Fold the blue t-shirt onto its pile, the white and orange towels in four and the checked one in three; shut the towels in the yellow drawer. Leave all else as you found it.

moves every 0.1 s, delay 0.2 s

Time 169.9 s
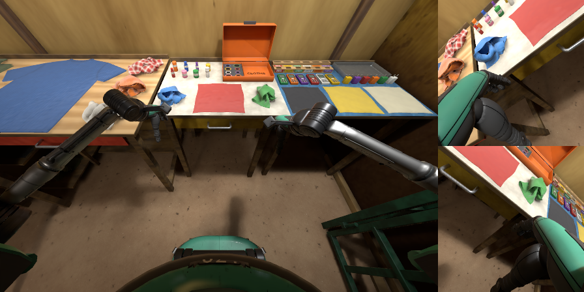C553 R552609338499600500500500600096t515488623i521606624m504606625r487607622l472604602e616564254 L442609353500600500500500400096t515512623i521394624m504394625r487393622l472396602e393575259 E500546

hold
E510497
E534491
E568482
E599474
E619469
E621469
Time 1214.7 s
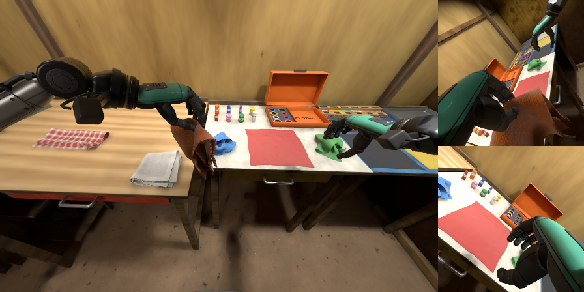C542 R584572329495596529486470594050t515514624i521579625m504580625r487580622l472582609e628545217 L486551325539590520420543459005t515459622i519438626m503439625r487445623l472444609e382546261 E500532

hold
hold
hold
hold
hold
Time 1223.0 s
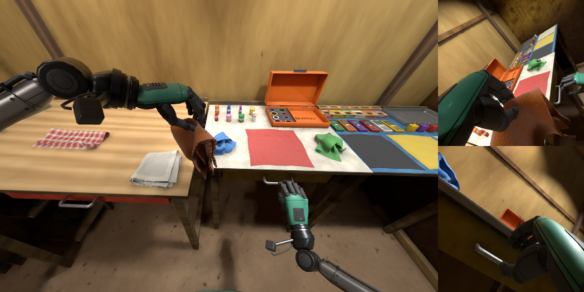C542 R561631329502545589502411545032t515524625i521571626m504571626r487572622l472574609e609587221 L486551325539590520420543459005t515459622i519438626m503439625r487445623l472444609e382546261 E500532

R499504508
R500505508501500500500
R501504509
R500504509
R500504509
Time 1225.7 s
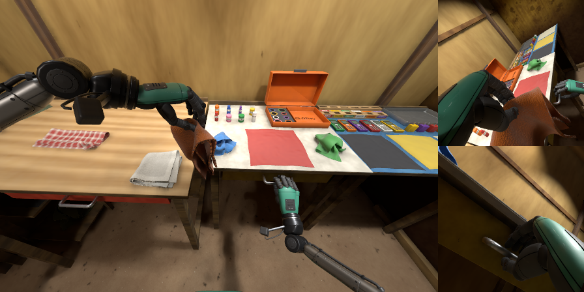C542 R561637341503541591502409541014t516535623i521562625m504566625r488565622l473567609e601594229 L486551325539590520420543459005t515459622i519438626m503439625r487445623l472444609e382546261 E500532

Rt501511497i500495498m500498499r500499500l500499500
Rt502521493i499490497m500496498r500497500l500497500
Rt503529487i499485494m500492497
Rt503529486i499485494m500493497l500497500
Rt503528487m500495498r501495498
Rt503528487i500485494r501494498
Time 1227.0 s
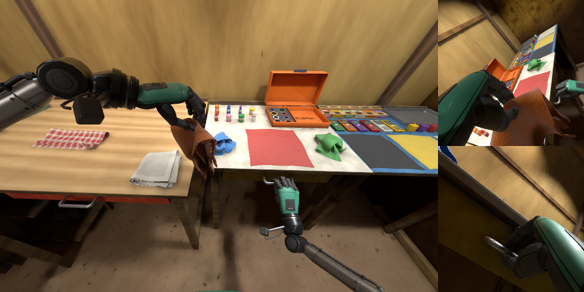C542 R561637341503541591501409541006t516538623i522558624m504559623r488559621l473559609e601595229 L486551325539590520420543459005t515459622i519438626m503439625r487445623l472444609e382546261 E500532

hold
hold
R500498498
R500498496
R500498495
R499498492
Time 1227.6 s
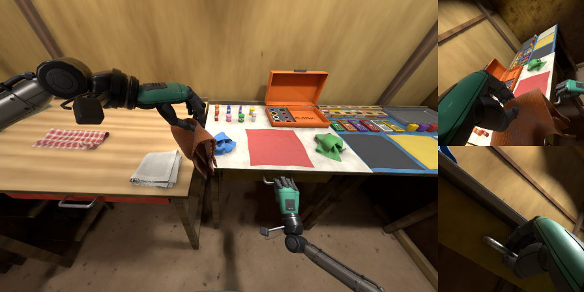C542 R561637341503541591501409541006t516538623i522558624m504559623r488559621l473559609e601594228 L486551325539590520420543459005t515459622i519438626m503439625r487445623l472444609e382546261 E500532

R499498490
R499498487i498484493
R499498485
R499498483
R499498483
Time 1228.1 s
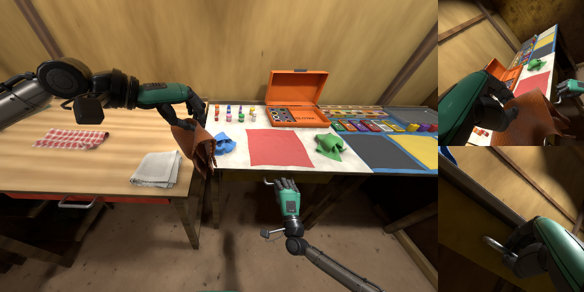C542 R561637338503541591501409541006t516538623i521558625m504559624r487559621l473559609e602594227 L486551325539590520420543459005t515459622i519438626m503439625r487445623l472444609e382546260 E500532

R499498482
R499498480
R499498479e507494492
R499498478e507494492
R499498477e506494490
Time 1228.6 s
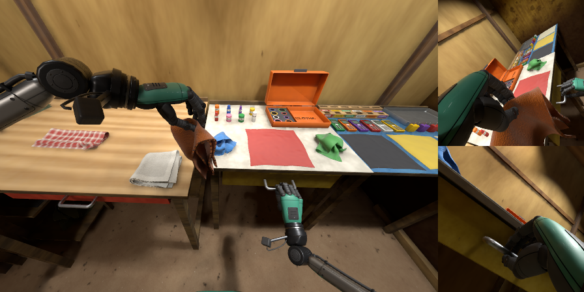C542 R561637332503541591501409541006t516538623i520558624m504559624r487559621l473559609e603593223 L486551325539590520420543459005t515459622i519438626m503439625r487445623l472444609e382546260 E500532

R499498476e506494489
R499498476t502529486r500497499e506494490
R499498476e506494490
R499498476e505494490
R499498476e505494490
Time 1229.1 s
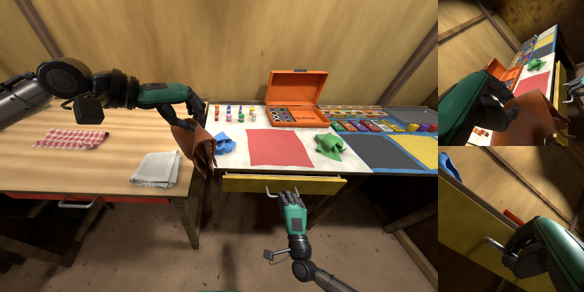C542 R560637323503541591501409541006t516538623i520558624m504559624r487559621l473559609e606590219 L486551325539590520420543459005t515459622i519438626m503439625r487445623l472444609e382546260 E500532

R499498476e505494491
R499498476e505494491
R499498476e505494491
R499498476e504494492
R499498476
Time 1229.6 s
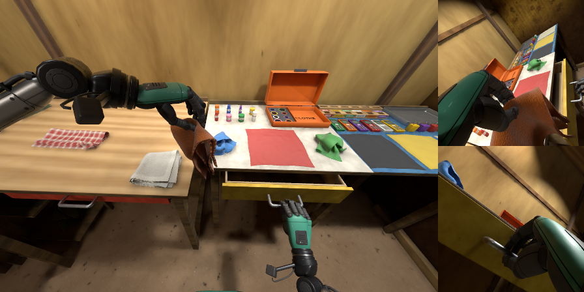C542 R560637314503541591501409541006t515538623i520559624m504559624r487559621l473559609e608588215 L486551324539590520420543459005t515459622i519438626m503439625r487445623l472444609e382546260 E500532

R499498476
R499498476
R499498476
R499498476
R499498477
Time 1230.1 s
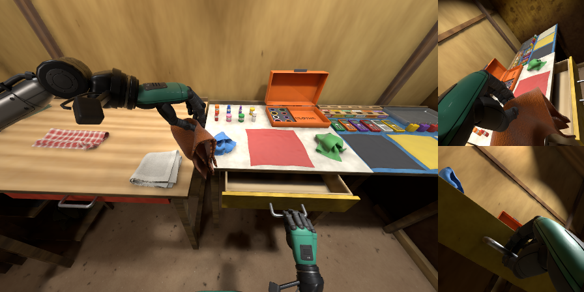C542 R560637305503541591502409541006t515537623i520558624m504559624r487559621l473559609e610585211 L486551324539590520420543459005t515459622i519438626m503439625r487445623l472444609e382546260 E500532

R499498478
R499498479
R499498480
R499498482
R499498484
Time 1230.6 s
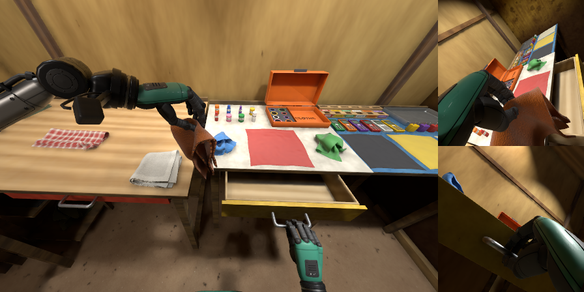C542 R559637296503541591502409541007t515537623i520558624m504559624r487559621l473559609e611583208 L486551324539590520420543459005t515459622i519438626m503439625r487445623l472444609e382546260 E500532

R499498488
hold
hold
R499498491
R499498489
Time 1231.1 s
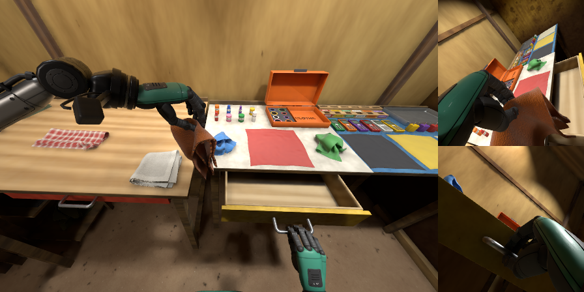C542 R559637292503541591502409541006t515537623i520558624m504559624r487559621l473559609e611582207 L486551324539590520420543459005t515459622i519438626m503439625r487445623l472444609e382546260 E500532

R499498488
R499498487
R499498486
R499498485
R499498485
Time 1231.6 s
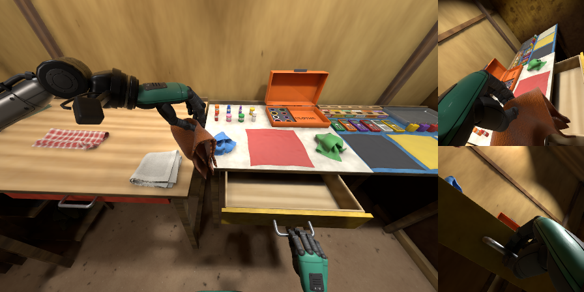C542 R559637290503541591502409541007t515537623i520558624m504559624r487559621l473559609e611582206 L486551324539590520420543459005t515459622i519438626m503439625r487445623l472444609e382546260 E500532

R499498485
R499498485
R499498485
R499498485
R499498485
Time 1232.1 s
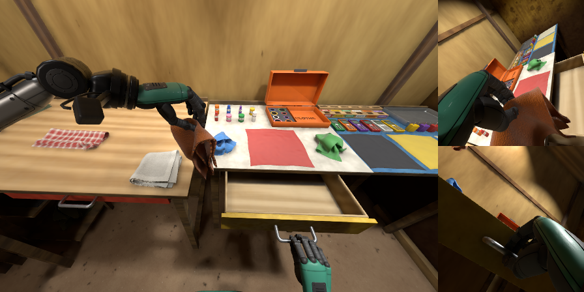C542 R559637285504541591502409541007t515537623i520558624m504559624r487559621l473559609e612581205 L486551324539590520420543459005t515459622i519438626m503439625r487445623l472444609e382546260 E500532

R499498485
R499498485
R499498485
R499498485e502497500
R499498485t501529485i500483492
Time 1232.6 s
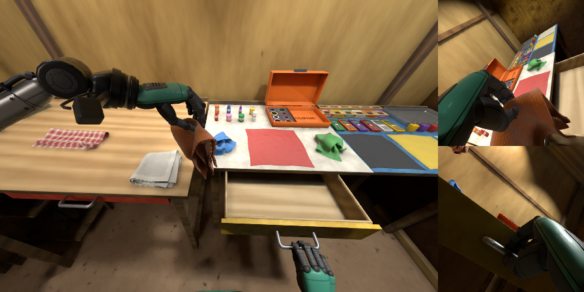C542 R559637281504541591502409541007t515537623i520558624m504559624r487559621l473559609e612580203 L486551324539590520420543459005t515459622i519438626m503439625r487445623l472444609e382546260 E500532

R499498485
R499498485
R499498484
R499498485
R499498485
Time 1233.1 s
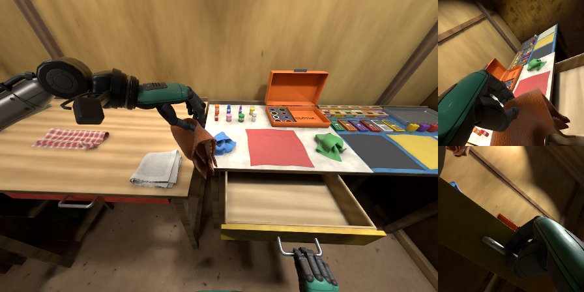C542 R559637277504541591502409541006t515537623i520558624m504559624r487559621l473559609e612579203 L486551325539590520420543459005t515459622i519438626m503439625r487445623l472444609e382546260 E500532

R499498485
R499498485
R499498486
R499498486
R499498487
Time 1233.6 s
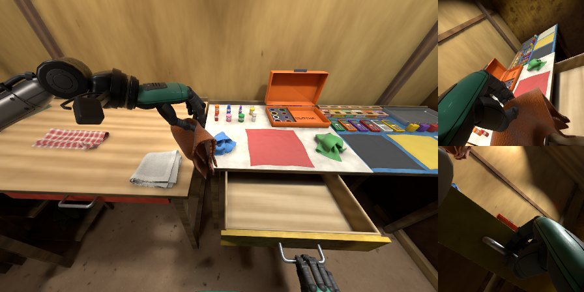C542 R558637272504541591502409541006t515537623i520558624m504559624r487559621l473559609e612578201 L486551325539590520420543459005t515459622i519438626m503439625r487445623l472444609e382546260 E500532

R499498488
R499499490
hold
R500499494t504529486i500480492m501493498r501498500
Rt505517492i500488496m500495499r501498500l500498500
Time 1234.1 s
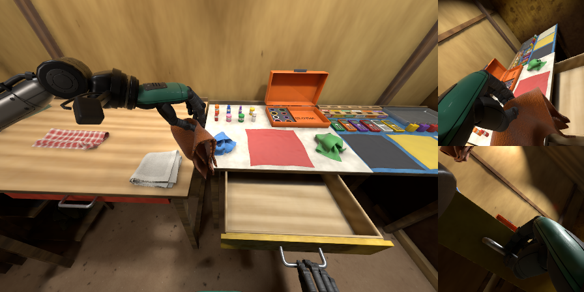C542 R558637269503541591502409541002t513542622i520558624m504559623r487558621l473559609e612578201 L486551325539590520420543459005t515459622i519438626m503439625r487445623l472444609e382546261 E500532

Rt505508497i500491498m500497500r500499500
Rt504504499i500494498m500499500
Rt502491507i500505502m500503502r499497501l500495500
Rt502491506
Rt502492505r500497501
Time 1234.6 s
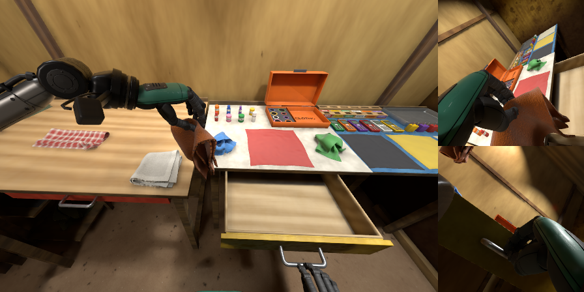C542 R558636268504541591502409541000t513551619i521555624m504558624r488555620l473557609e613578201 L486551325539590520420543459005t515459622i519438626m503439625r487445623l472444609e382546261 E500532

Rt503498501i500493498m500496499r500499500l500501500
Rt504510495i499486495m500492497
Rt506521488i499480492m501489496l500501500
Rt506521487i499481492m501491496
Rt505518489i499484493
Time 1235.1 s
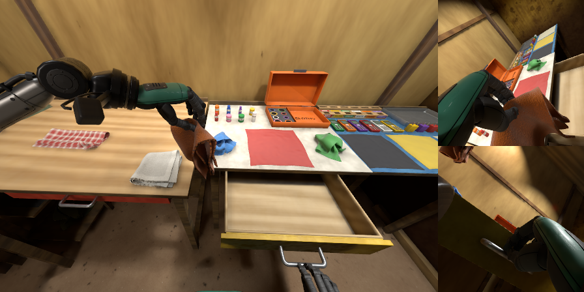C542 R558636268504541591502409541000t513552620i521557625m504558625r487553622l472555610e613577201 L486551325539590520420544459005t515459622i519438626m503439625r487445623l472444609e382546261 E500532

Rt504512493i498488495m500493497
Rt503507497i497491497m500495498
Rt503502500i499494498m500497499
Rt503497502i500496499m501498500
Rt503495503i500497499m501499500
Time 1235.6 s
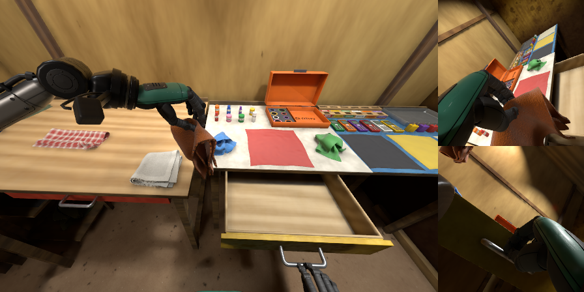C542 R558636268504541591502409541000t513553619i521556625m504557625r487552621l472554609e613578201 L486551325539590520420544459005t515459622i519438626m503439625r487445623l472444609e382546261 E500532

Ri499496499m500498499r500499500
Rt502497502m500497499l500499500
Rt502498501i499494498
Rt503499501i499493498m500496499
Rt503500500i499492497m500496498
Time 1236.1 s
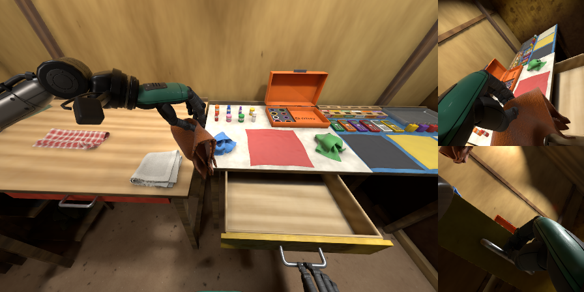C542 R558636268504540591502409540000t513553620i521558626m504558626r487552621l472554610e613578201 L486551325539590520420544459005t515459622i519438626m503439625r487445623l472444609e382546261 E500532

Rt503501500i499492497
Rt503502499i499491497m501496498
Rt503503499m501495498
Rt503504498i499490497
Rt503505498i499490496
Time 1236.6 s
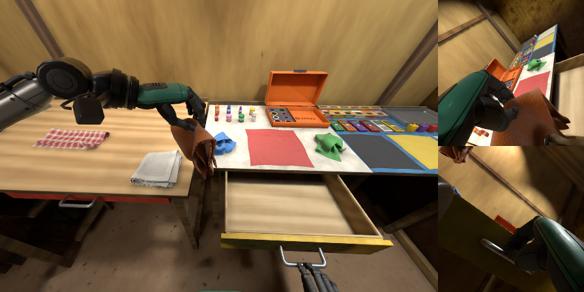C542 R558636268504541591502409540000t513553620i521557626m504558625r487552621l472553609e613578201 L486551325539590520420544459005t515459622i519438626m503439625r487445623l472444609e382546261 E500532

Rt503501500i500492497m500496498
Rt503498501i500494498m500497499
R501501500t502492503i500498499m500500499r500503500l500504500
R502500499t502483504i499504500m500504500r500509500l500507500
R503497496t502477504i500507500m500507500r501508499l500511500
R504493494t501483504i499501500m501500500r500504500l500504500
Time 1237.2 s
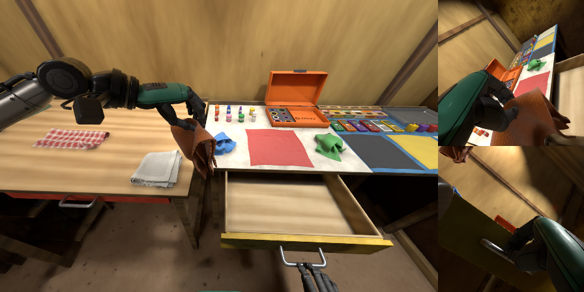C542 R558636268504541591502409540000t513552620i522557626m504558625r487552621l472554609e613577201 L486551325539590520420544459005t515459622i519438626m503439625r487445623l472444609e382546261 E500532

R504490493t500486502i500504500m500503500r500506500l500507500
R504487494499500500500t500492501i500505500m500505500r500508501l500507500
R504486496t500494500m500506500
R504485498499500500500t500499500i500502500m500501500r500502500l500501500
R504484500499500500500t500496500i500504500m500504500r500504500l500504500
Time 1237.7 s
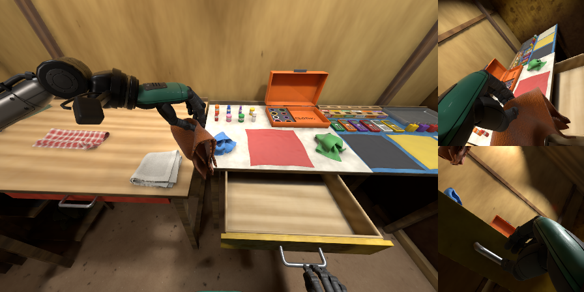C542 R560631266504542591502409542018t515530625i521563625m504563625r487563621l472566610e616573201 L486551325539590520420543459005t515459622i519438626m503439625r487445623l472444609e382546261 E500532

R504483502498500500500t500497500m500503500
R503483503
R502484503
R501484504500500500500
R501483505499500500500
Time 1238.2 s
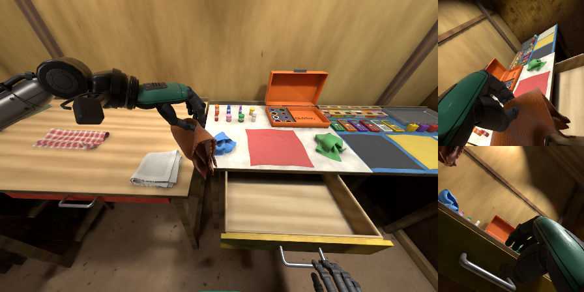C542 R562623266503544590502410544029t515525625i521569626m504569625r488570622l472572610e621565205 L486551325539590520420543459005t515459622i519438626m503439625r487445623l472444609e382546261 E500532

R500483505
R500483505499500500500
R500483506
R500484506
R500485505499500500500
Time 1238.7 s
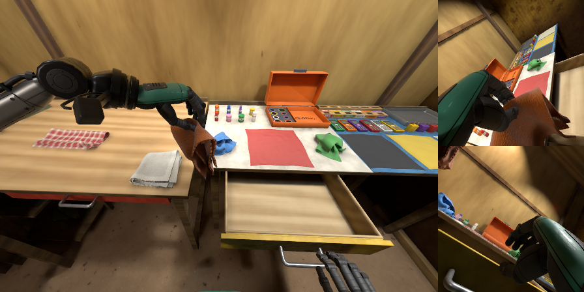C542 R563614268503546589502411546029t515525624i521569626m504569625r488570622l472572610e624558210 L486551325539590520420543459005t515459622i519438626m503439625r487445623l472444609e382546261 E500532

R500487504
R500490503
R500494502
R500497501
hold
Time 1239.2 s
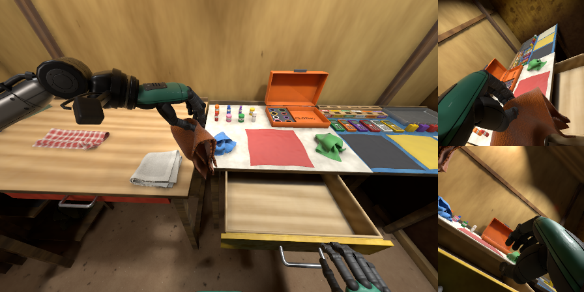C542 R563607271503547588501412547029t515525624i521569626m504569625r488570622l472572610e627552215 L486551325539590520420543459005t515459622i519438626m503439625r487445623l472444609e382546261 E500532

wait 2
R499500501
R496500505500498500500
R493501511501496501500
R489501517502495501500
R486500522503494501500
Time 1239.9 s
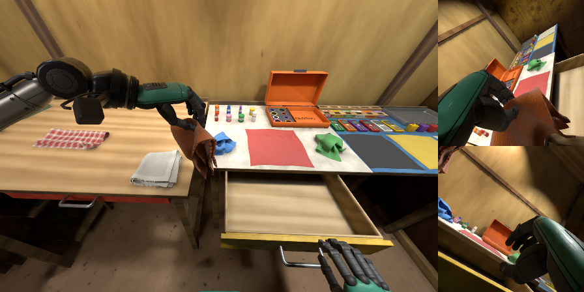C542 R562606273502547588501412547029t515525624i521569626m504569625r488570622l472572610e627552215 L486551325539590520420543459005t515459622i519438626m503439625r487445623l472444609e382546261 E500532

R484499527503492500500e497509495
R483499531502491499500e496510493
R483498535502490499500e496512493
R485496540502490498500e495514494
R488493544502490497500e494515494
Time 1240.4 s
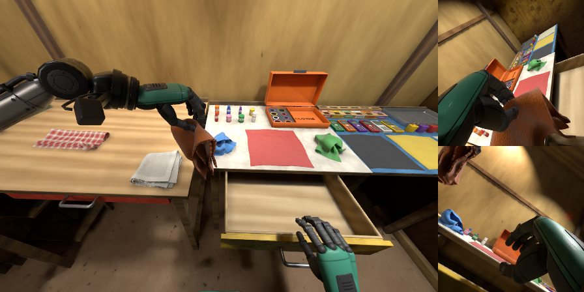C541 R553606287490543590495409542030t515525624i521569626m504569625r488570622l472572610e625557213 L486551325539590520420543459005t515459622i519438626m503439625r487445623l472444609e382546261 E500532

R493490546501490496500e493514494
R499489546500492494500e493515494
R507487547499494493500e492516493
R516486547498495493500e490517493
R525484545496497492500e490516493
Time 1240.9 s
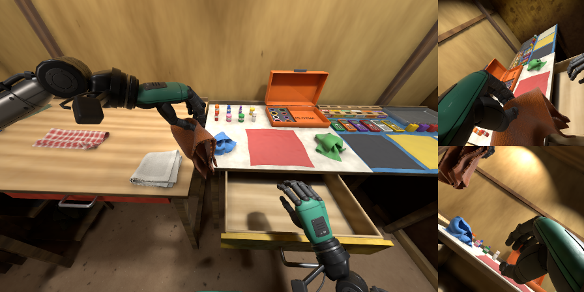C542 R549602311478542588481410538030t515525624i521569626m504569625r488570622l472572610e622565209 L486551325539590520420543459005t515459622i519438626m503439625r487445623l472444609e382546261 E500532

R534482540494500492500e489517492
R542482534492502493500e488517491
R550482528491504494500e487517492
R557483519490506495500e486517492
R560485510489507497500e485517491
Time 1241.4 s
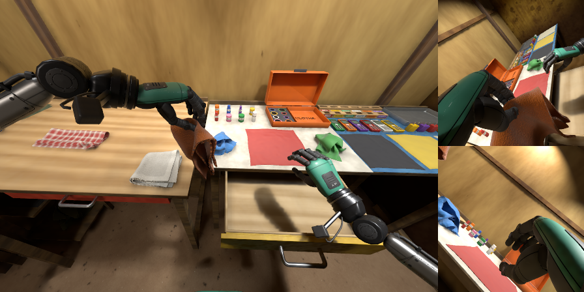C542 R566594332482554582468417547030t515525624i521569626m504569625r488570622l472572610e616574206 L486551325539590520420544459005t515459622i519438626m503439625r487445623l472444609e382546261 E500532

R563487502488509499500e484517492
R561489493488509500500e484517493
R559493486488509502500e485515494
R554494481488509503500e487513495
R548495477489509504500e489510496
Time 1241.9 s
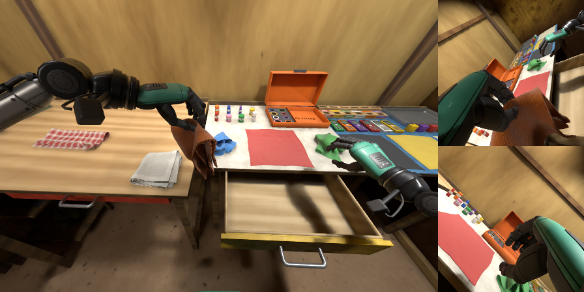C542 R598587334494571571474431567030t515525624i521569626m504569625r488570622l472572610e609582202 L486551325539590520420543459005t515459622i519438626m503439625r487445623l472444609e382546261 E500532

R542498475490508504500e490509496
R535499475491507504500e491507497
R528500477492506504500e492506498
R521500481494505503500e494504498
R515501485496503502500e496503498
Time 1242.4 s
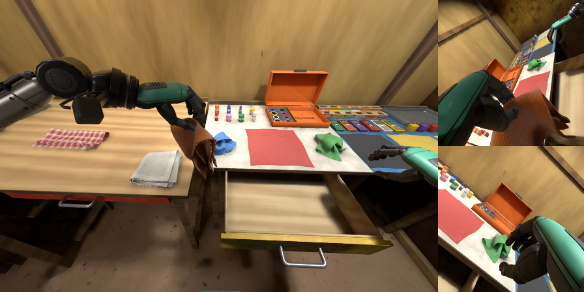C542 R621586321497582557489443582030t515525624i521569626m504569625r488570622l472572610e603588199 L486551325539590520420544459005t515459622i519438626m503439625r487445623l472444609e382546261 E500532

R509501490497502501500e498502499
R504500496498501501500e499501500
R501499499
hold
hold
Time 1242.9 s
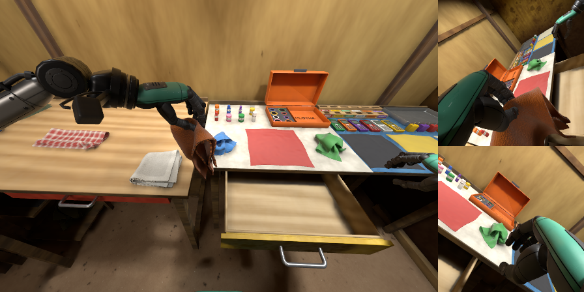C542 R627587315497585552495448585030t515525624i521569626m504569625r488570622l472572610e601590199 L486551325539590520420544459005t515459622i519438626m503439625r487445623l472444609e382546261 E500532

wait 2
L502501499500501500500
L506502499
L511504499500503500500
L514506498500504499500
L517508497500505499500
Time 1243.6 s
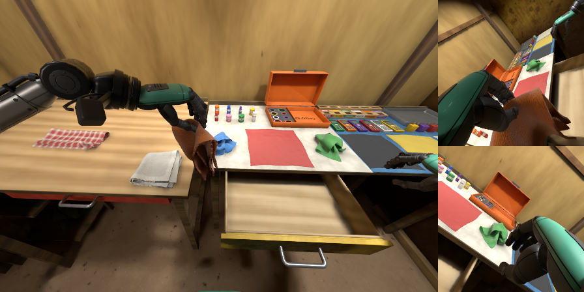C542 R627587315497585552495448585030t515525624i521569626m504569625r488570622l472572610e601590199 L487551324539590519419543460005t515459622i519438626m503439625r487445623l472444609e383547262 E500532

L519509497500505499500
L520509497500506500500
L520509497501506500500
L520508497501506499500
L520509497500506499500
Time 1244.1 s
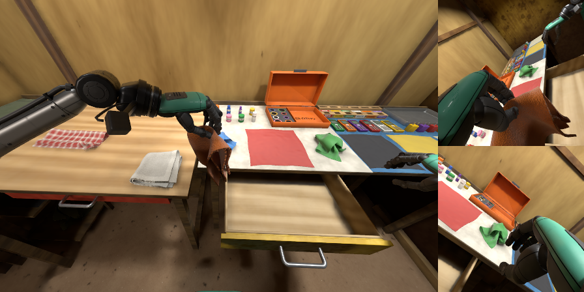C542 R627587315497585552495448585030t515525624i521569626m504569625r488570622l472572610e601590199 L496556323541590515416544468005t515459622i519438626m503439625r487445623l472444609e388550268 E500532

L520509497500505499500
L520509497500505499500
L520508497500505499500
L520508498500505499500
L520508498500504499500e513503511
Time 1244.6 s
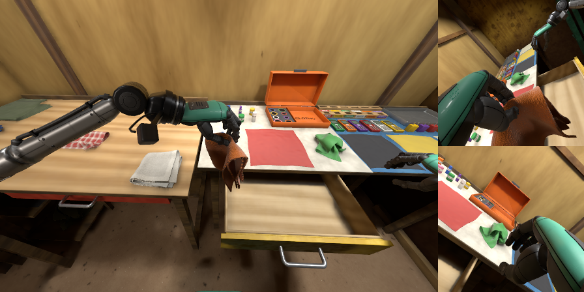C542 R627587315497585552495448585030t515525624i521569626m504569625r488570622l472572610e601590199 L507561321544589511414545477005t515458622i518438626m503439625r487445623l472444609e395555274 E500532

L521508498500503499500
L521507498501503499500
L520507498501503499500
L520508498500503499500
L521507498500503499500
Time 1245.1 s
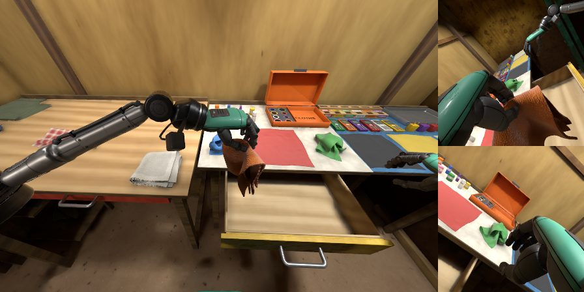C542 R627587315497585552495448585030t515525624i521569626m504569625r488570622l472572610e601589199 L519565320546589508413546484005t516458622i518438626m503440625r487445623l472444609e402557280 E500532

L521507499501503499500
L520508499501503499500
L520508498500503498500
L520508498500503498500
L520508498500503499500
